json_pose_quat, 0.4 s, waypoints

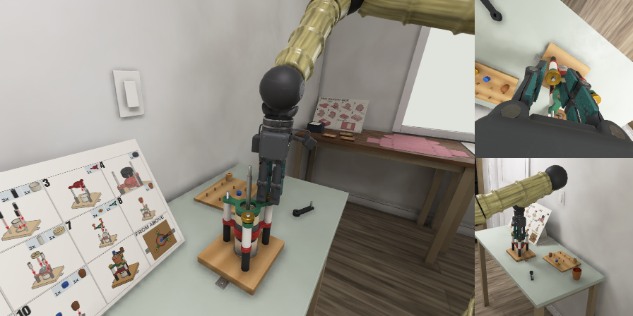R 689 -208 173, 2 1 -100, 31 95 1, 36. Base. Camera 769 244 423, 0 -94 -35, -100 -1 3
{"arm": {"position": [0.689, -0.208, 0.173], "rotation": [0.007, 0.155, 0.988, 0.006], "gripper": 0.036}, "base": [0.000, 0.000, 0.000]}

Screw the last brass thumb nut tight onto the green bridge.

{"arm": {"position": [0.690, -0.216, 0.205]}}
